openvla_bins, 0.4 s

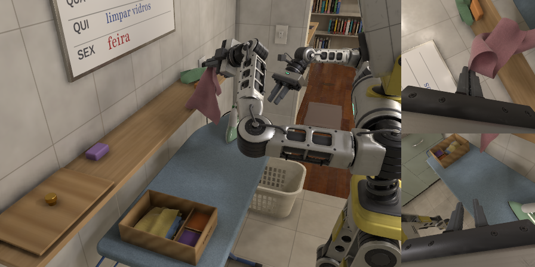R 275 -127 1240, -58 81 -5, -61 -39 69, 20. L 32 -240 1123, -60 -2 80, -22 97 -14, 2. Base. Camera 1653, -2 -87 -50

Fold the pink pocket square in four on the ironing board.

128 128 128 128 128 128 47 142 135 109 119 114 90 0 128 128 128
